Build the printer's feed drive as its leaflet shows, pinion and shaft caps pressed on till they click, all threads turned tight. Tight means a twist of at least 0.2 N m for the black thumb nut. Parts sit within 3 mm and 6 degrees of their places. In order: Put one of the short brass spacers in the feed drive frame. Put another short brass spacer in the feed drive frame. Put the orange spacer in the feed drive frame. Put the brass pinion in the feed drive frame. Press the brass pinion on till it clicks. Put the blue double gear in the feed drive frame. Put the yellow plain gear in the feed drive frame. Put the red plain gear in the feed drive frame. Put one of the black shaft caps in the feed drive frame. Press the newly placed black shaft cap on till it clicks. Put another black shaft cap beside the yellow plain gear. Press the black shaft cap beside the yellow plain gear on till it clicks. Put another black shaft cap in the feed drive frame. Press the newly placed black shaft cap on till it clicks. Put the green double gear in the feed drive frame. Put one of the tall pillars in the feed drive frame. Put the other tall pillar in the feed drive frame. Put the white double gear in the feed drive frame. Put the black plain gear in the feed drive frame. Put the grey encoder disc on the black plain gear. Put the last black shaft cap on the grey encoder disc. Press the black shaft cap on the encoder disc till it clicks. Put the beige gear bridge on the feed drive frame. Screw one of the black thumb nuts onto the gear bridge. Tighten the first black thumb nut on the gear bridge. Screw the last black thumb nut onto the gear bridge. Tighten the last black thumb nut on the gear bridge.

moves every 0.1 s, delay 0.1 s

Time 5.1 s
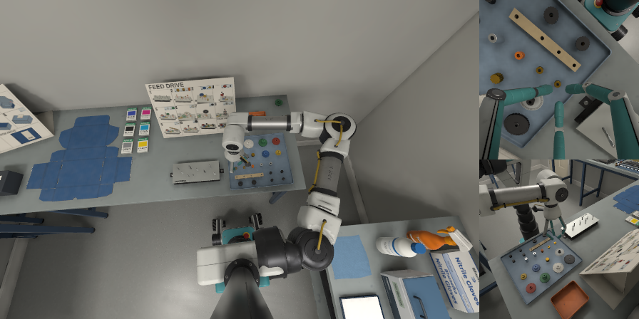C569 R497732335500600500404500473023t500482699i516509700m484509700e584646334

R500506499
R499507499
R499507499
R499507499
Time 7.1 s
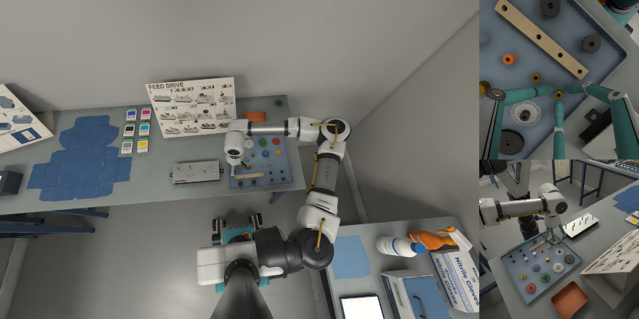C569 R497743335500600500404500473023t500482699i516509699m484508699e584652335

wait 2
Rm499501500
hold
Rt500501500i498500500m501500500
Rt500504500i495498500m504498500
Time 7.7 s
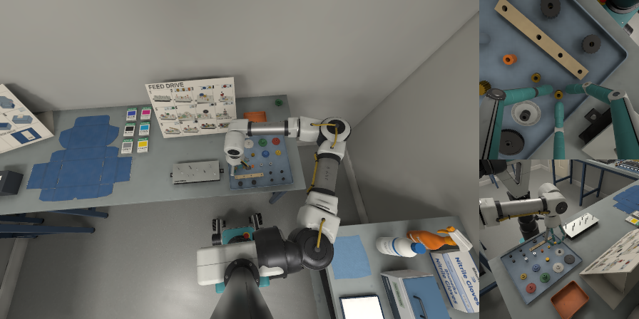C569 R497743335500600500404500473023t500482699i515509700m484509699e584652335

Rt500504500
Rt500504500i496497500m504497500
Rt500504500i496497500m504497500
Rt500504500i496497500m504497500
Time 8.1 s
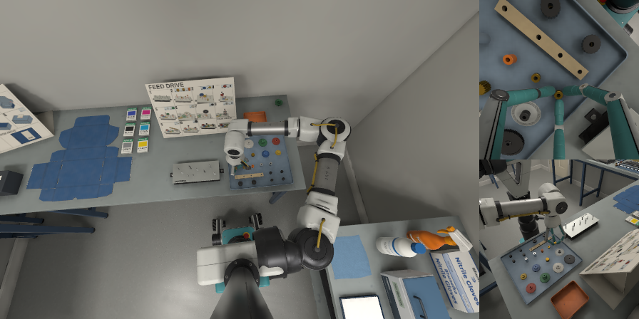C569 R497743335500600500404500473012t500487700i510506700m489506700e584652335

Rt500499500i499499500m501500500
Rt500504499i495497498m506497498
Rt500508497i490494495m511494495
Rt500509497
Ri490494496
R499492499
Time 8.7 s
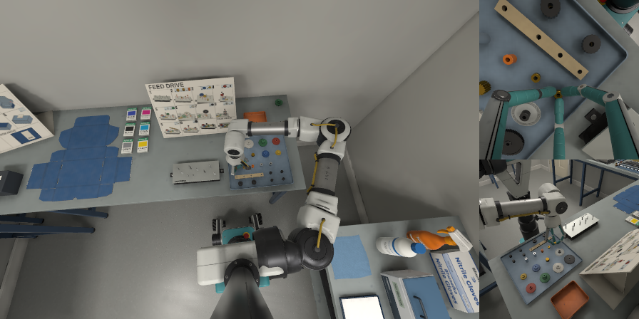C569 R497743335500600500404500473009t500488699i509505699m490506699e584652335

R499484499
R497470499
R492460499
R480453498
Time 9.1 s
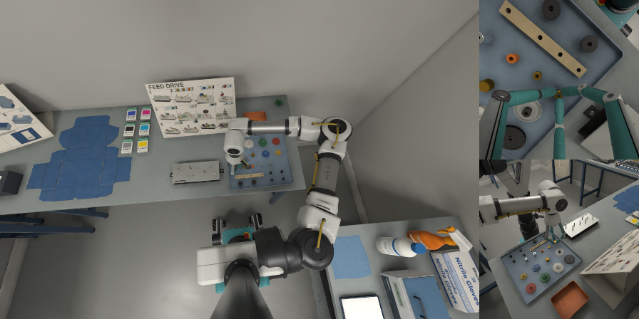C569 R497738335500600500404500473009t500488699i509505699m490506699e584649335

R466453497
R452460497
R441471496i490495496m509493496
R435482496e438489510
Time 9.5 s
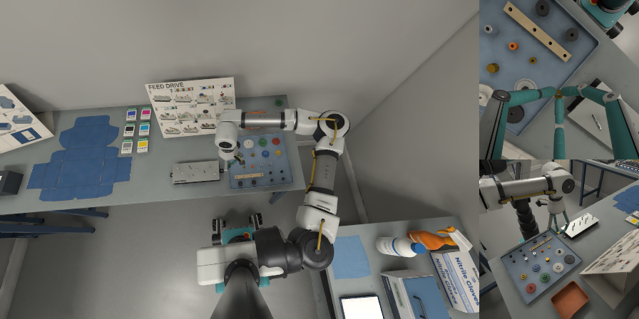C569 R486724335500600500404500473009t500488699i509505699m490506699e571642338

R432491495
R431496496
R431498496
R431499496
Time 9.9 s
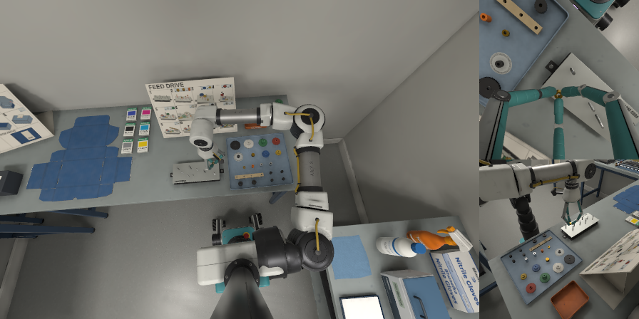C569 R464721334501600500404500473009t500488699i509505699m490505699e549641340

R431499496
R431501495
R432502496
R437506496
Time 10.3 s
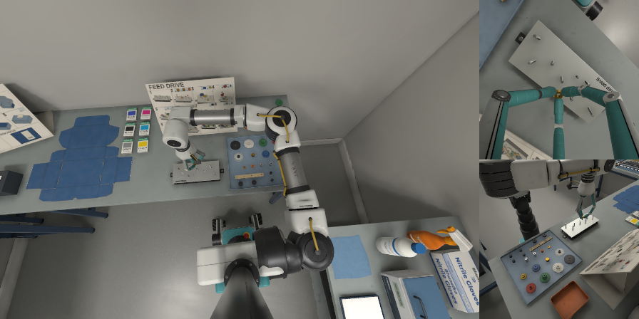C569 R442721333501600499404500473009t500488699i509505699m490505699e528642337

R445509496i491494496m510495496
R461512497
R478515498
R491512499
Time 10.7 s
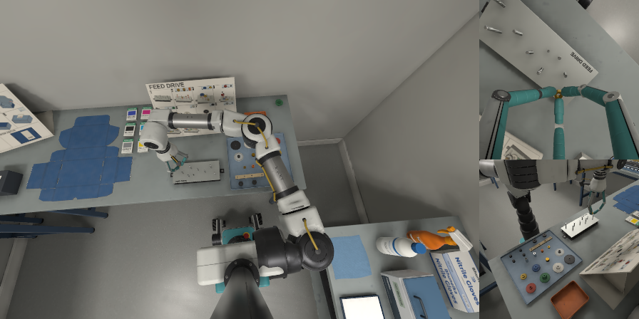C569 R426724332501600499404500473009t500488699i509505699m490506699e514645332

hold
hold
hold
hold
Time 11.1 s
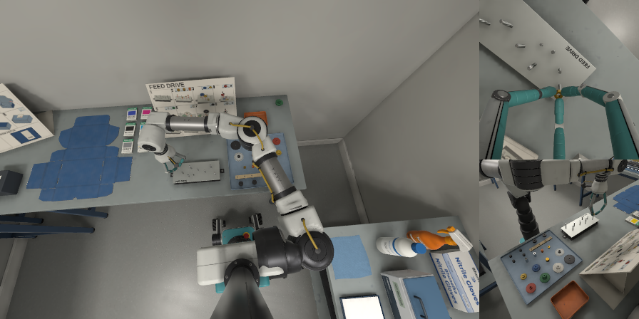C569 R425727332500600500404500473009t500488699i509505699m490506699e514646332

Rm509493496
hold
hold
R501499499
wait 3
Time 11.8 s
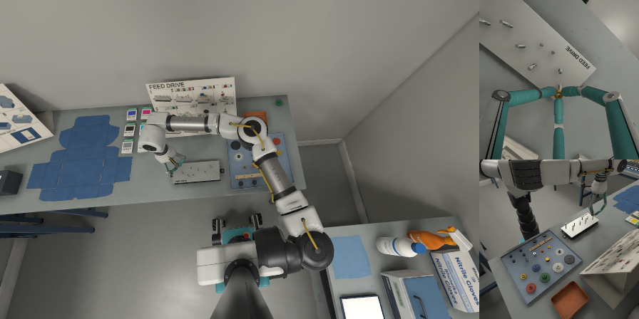C569 R425727332500600500404500473009t500488699i509505699m490505699e514646332

hold
R499501499
R497503498
R497505498
R498506498
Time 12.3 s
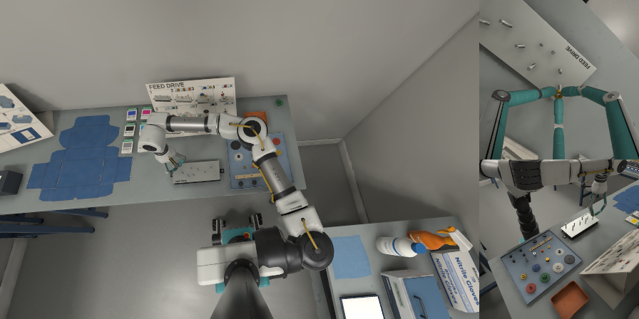C569 R424727332500600500404500473009t500488699i509505699m490505699e513647332

R499507498
R499507498
R499507499
R499507499i492494497m510495496
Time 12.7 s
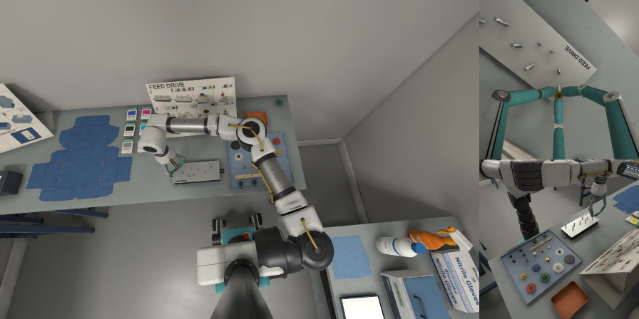C569 R424730332500600500404500473009t500488699i509505699m490505699e513648332

R500507499
R500506499
R500506499
R500506499
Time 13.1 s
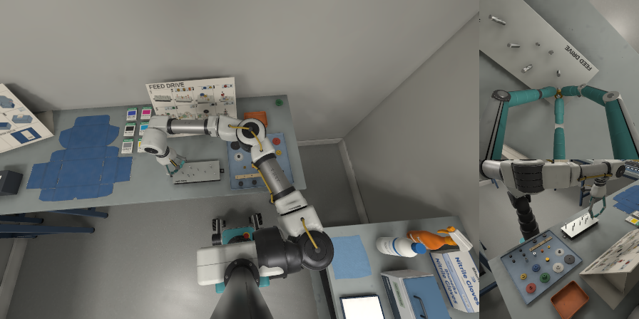C569 R424732332500600500404500473009t500488699i509505699m490506699e513649332

R500507499
R500507499
R500507499
R500506499
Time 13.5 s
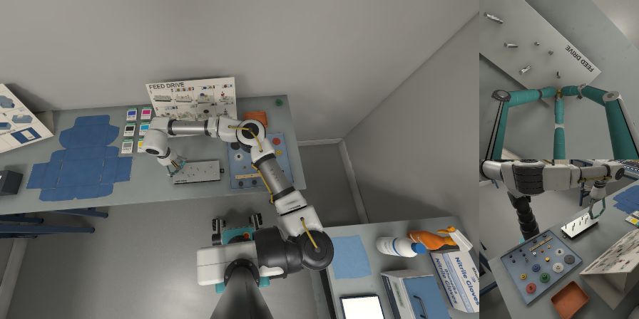C569 R424735332500600500404500473009t500488699i509505699m491506699e513651332

R500506499i490495496m508493496
R499506499
R499506499
hold
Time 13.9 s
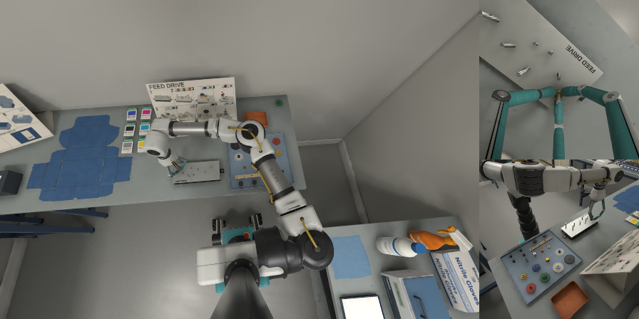C569 R424737332500600500404500473009t500488699i509505699m490505699e513652332

R500499499
Rm510495497
hold
hold
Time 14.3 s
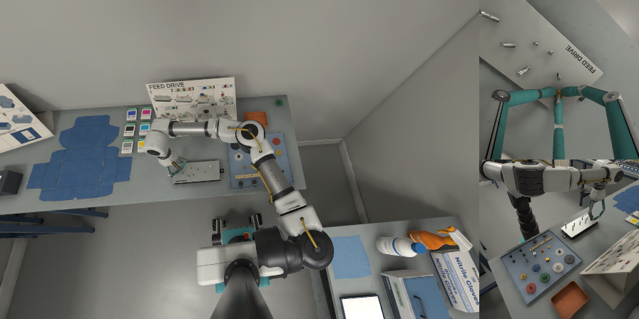C569 R424737332500600500404500473009t500488699i508505699m490505699e513652332

hold
hold
Rt500505498i495496498m506497498
R499498499t500501500i499499500m501499500
R499497499t500499500i501500500m499500500
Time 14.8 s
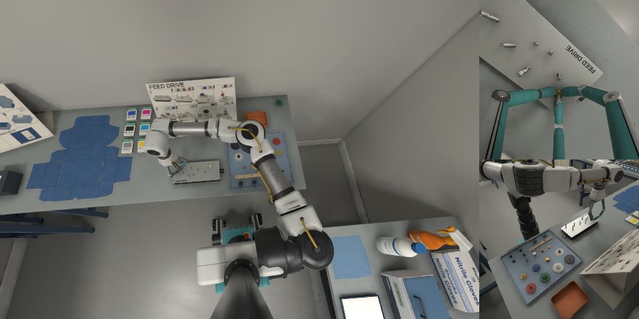C569 R424737332500600500404500473010t500488699i509505699m489506699e513652332

R499495499t500498500i501501500m498501500
R500489499t500498500i501501500
R500480499t500498500i502501500m498501500
R503468499t500497500i505503500m497502500
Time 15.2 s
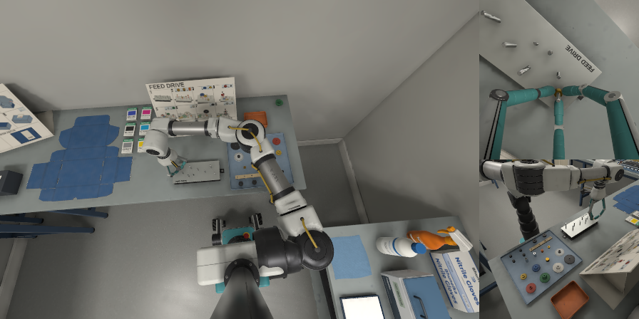C569 R424734332500600500404500473015t500485699i511507699m487507699e513650332

R508459499500499500500t500497500m497502500
R526463500500495500500
R546473501500489499500m499501500
R562484502500484499500t500499500i501500500
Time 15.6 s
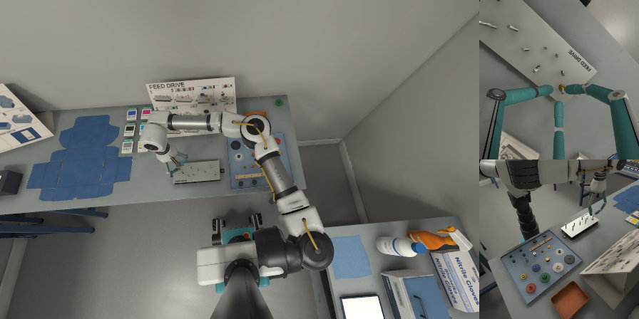C569 R431723332500600500405500469022t500482699i515509699m484509699e521643335

R569491503500479500500
R570496503500476500500
R570498502500474499500
R570499502500472499500
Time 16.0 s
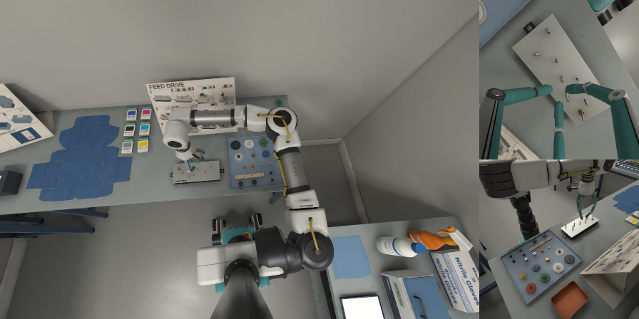C569 R453721333499600501416500446024t500482699i516509699m484509699e542642339

R569499502500471499500
R569499503499471499500
R569499502499471499500
R569500502500472499500
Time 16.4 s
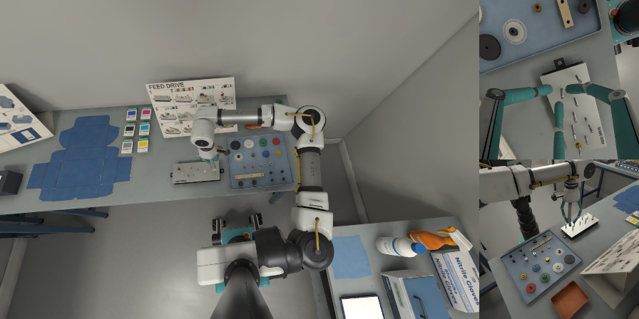C569 R476720335499600500438500422024t500482699i516509699m484509699e565642339

R569503502500473499500
R567509502500475499500
R563517502500478499500
R552526501500484499500e551514480
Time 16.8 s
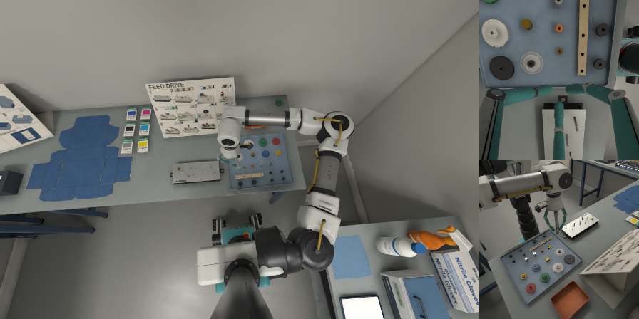C569 R498723336499600500463500407024t500482699i516509699m484509699e587645334

R539532500500489499500e537515484
R523531500
R511526500
R504516500
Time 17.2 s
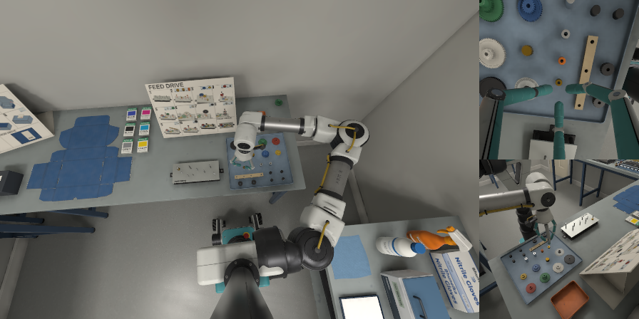C569 R508733336500600500472500404024t500482699i516509699m484509699e595650330

R500507499
hold
hold
hold
hold
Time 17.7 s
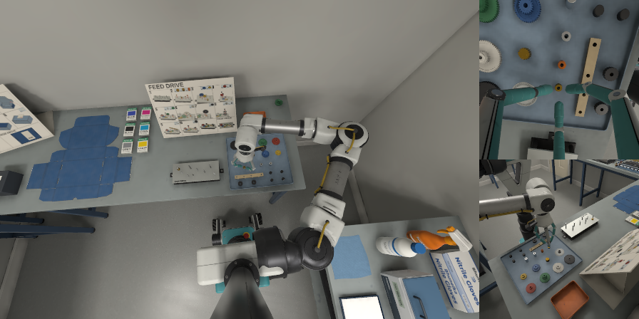C569 R508735336500600500472500404024t500482699i516509699m484509699e596651330

hold
R498499499
hold
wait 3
R500504499
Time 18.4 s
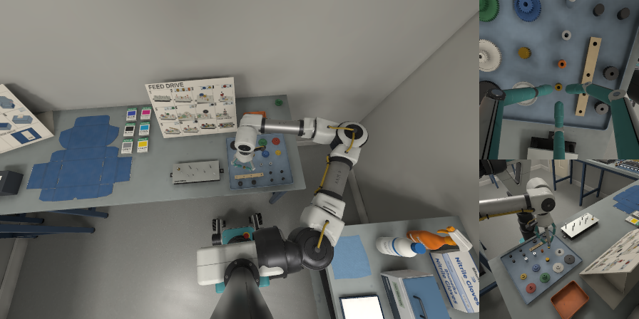C569 R508735336500600500472500404024t500482699i516509699m484509699e595651330

R500510499
R500516500
R499519500
R499517500
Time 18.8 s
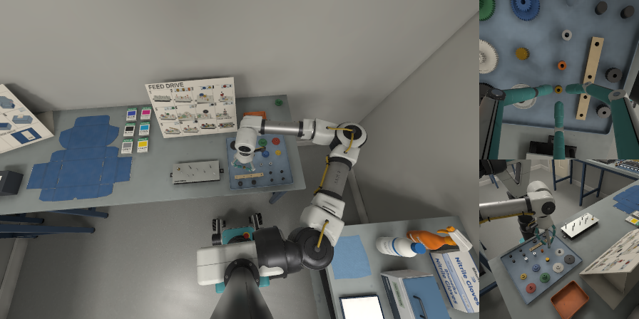C569 R508740337500600500472500404024t500482699i516509699m484509699e595653330

R499514499
R499509499
hold
hold
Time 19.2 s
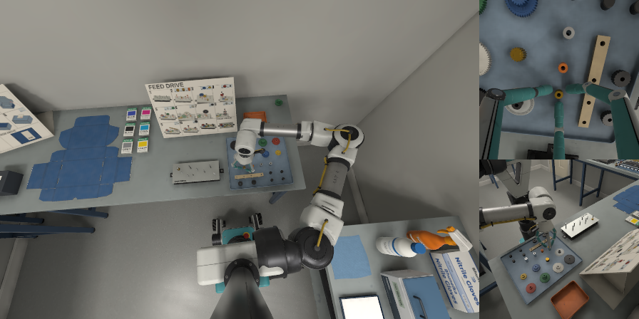C569 R508743337500600500472500404024t500482699i516509699m485509699e595655330

hold
Rt500504500i496498500m504498500
R500500499
Rt500504500
Rt500504500i496498500m504498500
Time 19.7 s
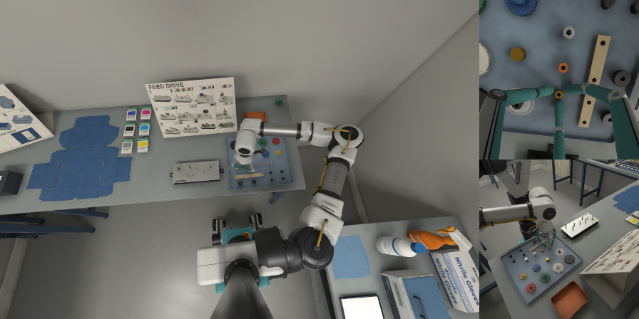C569 R508743337500600500472500404017t500485699i513507699m488507699e595655330

Rt500504500
Rt500504500i497498500m503498500
Rt500501500i499499500m501499500
Rt500504498i494496497m506496497
Rt500507497i490494496m510494496
hold
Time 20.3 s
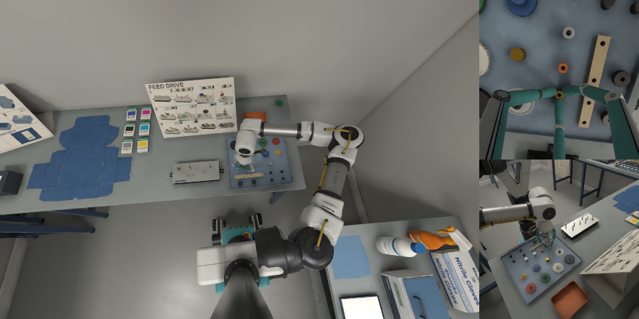C569 R508744337500600500472500404010t500489699i510506699m490506699e595655330

R499495499i491495497
R499488499
R497475499
R494462498
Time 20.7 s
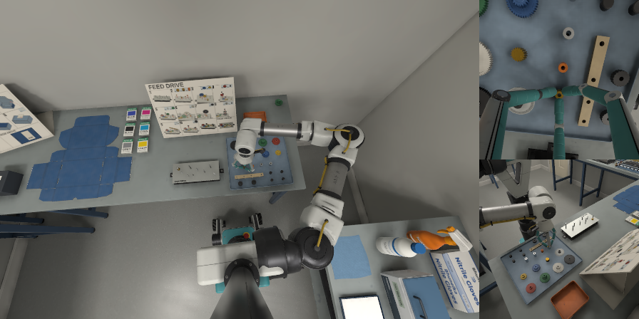C569 R508741337500600500472500404009t500489699i510506699m491505699e595654330

R484454496e491476504
R471451494
R457456492
R445466490
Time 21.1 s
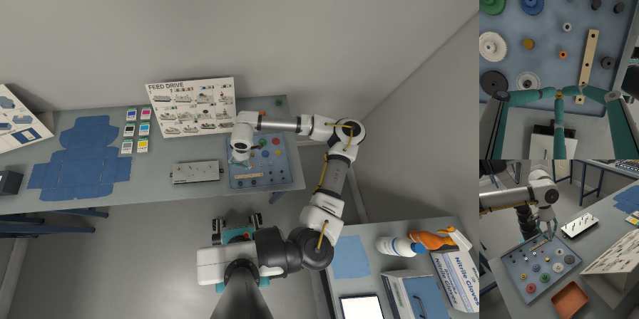C569 R500726336500600500472500404009t500489699i510506699m491505699e588646333

R437478489
R433489488
R432495487
R432500487
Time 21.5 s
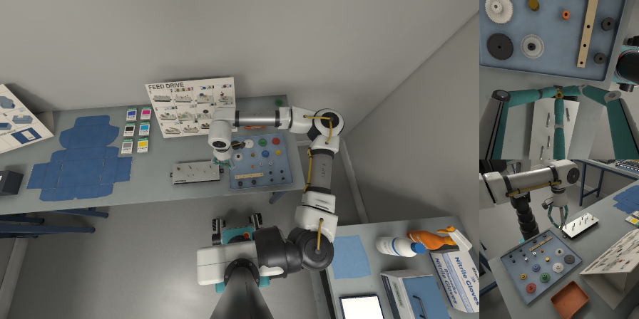C569 R480721332500600500472500404009t500489699i510506699m491505699e568644339

R436503488e438501506
R442507489e446503503
R455511491e459506501
R472514494e474508500
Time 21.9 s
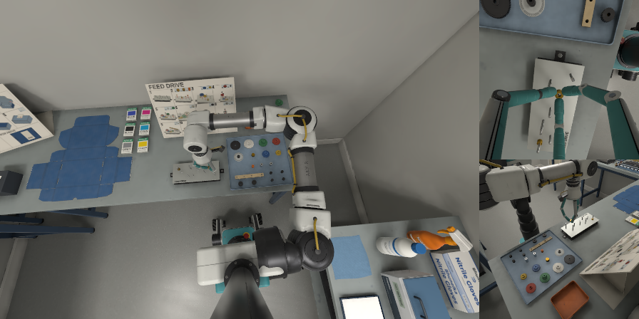C569 R461722328501600500472500404009t500489699i510506699m491505699e549644340

R486513496
hold
hold
hold
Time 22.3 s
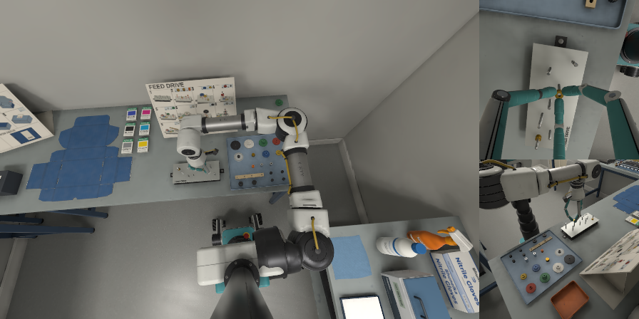C569 R458726328500600500472500404009t500489699i510506699m491505699e546645340

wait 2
R499501499
R498504499
R498506499
R498506499
